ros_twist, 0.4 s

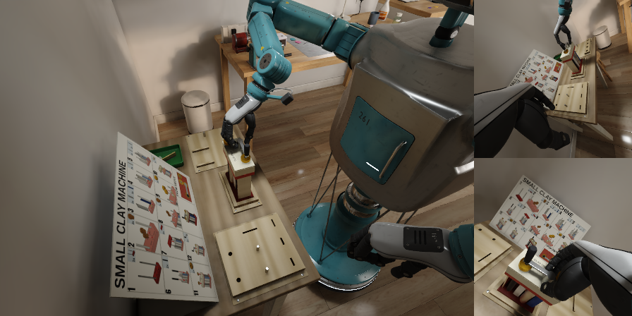R 486 -138 204, 2 13 -99, 100 -7 1, 22, tips 15 28 124, 24 64 125, 7 64 125. L 400 280 253, 0 0 -100, -69 72 0, 35, tips 15 -12 125, 15 -81 126, 7 -43 74. Base. Camera 658 340 667, -22 -65 -72, -94 35 -3

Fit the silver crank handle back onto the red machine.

right_twist: {linear: {x: 0.000, y: 0.000, z: 0.032}, angular: {x: -0.17, y: 0.02, z: 0.04}}
right_gripper: {position: 0.024}
right_thumb: {thumb_x: 0.000, thumb_y: -0.003, thumb_z: 0.000}
right_index: {index_x: 0.000, index_y: 0.000, index_z: 0.000}
right_middle: {middle_x: 0.000, middle_y: 0.003, middle_z: 0.000}
left_twist: {linear: {x: 0.000, y: 0.000, z: 0.000}, angular: {x: 0.00, y: 0.00, z: 0.00}}
left_gripper: {position: 0.036}
left_thumb: {thumb_x: 0.000, thumb_y: 0.000, thumb_z: 0.000}
left_index: {index_x: 0.000, index_y: 0.000, index_z: 0.000}
left_middle: {middle_x: 0.000, middle_y: 0.000, middle_z: 0.000}
cmd_vel: {linear: {x: 0.000, y: 0.000}, angular: {z: 0.000}}
